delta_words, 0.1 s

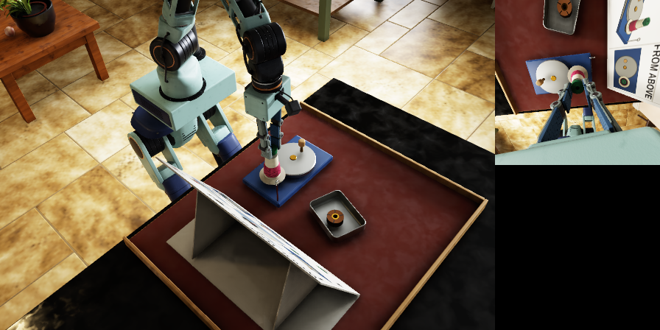R -3 775 775, 1 100 0, -59 0 -81, 27. Base. Camera 1853, -6 73 68, 100 8 0

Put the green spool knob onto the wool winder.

R tipaway 0 open 10 B500500500
